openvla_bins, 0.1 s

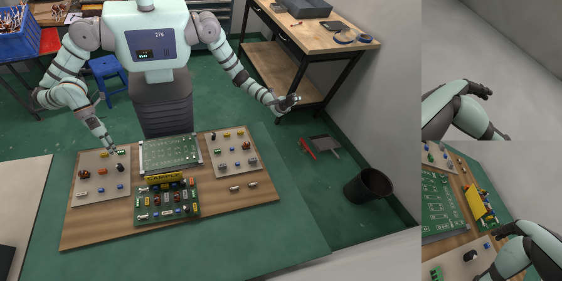R -384 6 721, -5 60 80, 62 65 -45, 81, tips 13 -10 103, 20 89 104, 5 90 105. L 239 -137 665, -73 21 -65, -64 11 76, 81, tips 13 10 103, 20 -89 104, 5 -89 105. Base. Camera 757, 5 -60 -80

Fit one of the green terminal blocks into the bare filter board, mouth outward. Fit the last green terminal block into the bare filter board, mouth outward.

128 128 128 128 128 128 255 128 128 128 128 128 128 128 128 128 92 157 120 133 157 88 255 128 128 128 128 128 128 128 128 128 128 128 128
